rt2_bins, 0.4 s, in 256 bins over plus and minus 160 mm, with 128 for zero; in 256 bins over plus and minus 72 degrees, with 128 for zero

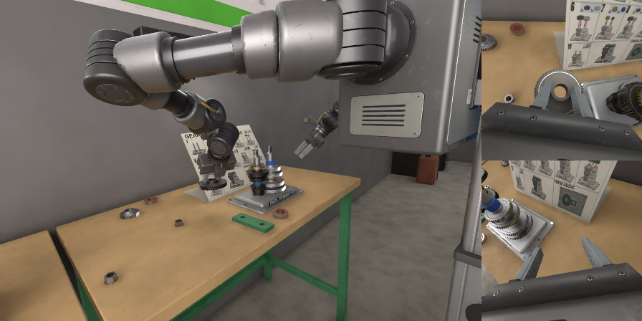R 569 -225 133, 42 57 -71, 80 -59 0, 76. L 548 250 129, 69 -16 -71, -22 -98 0, 37. Base. Camera -150 630 358, 79 -57 -22, -60 -80 -6

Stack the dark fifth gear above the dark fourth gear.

0 128 128 128 128 128 128 78 127 87 188 128 128 124 255 128 128 128
